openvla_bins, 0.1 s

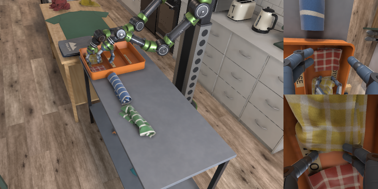R -392 -268 1896, -2 75 66, 93 -23 29, 50, tips 0 -35 145, 12 33 146, -12 32 147. L -273 -249 1688, -27 79 55, -86 6 -50, 71, tips 0 45 146, 12 -44 147, -12 -44 147. Base. Camera 1083, 5 -75 -65

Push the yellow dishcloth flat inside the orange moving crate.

129 128 128 128 128 128 109 128 128 128 128 128 128 128 128 128 128 128 128 128 128 128 145 128 128 128 128 128 128 128 128 128 128 128 128
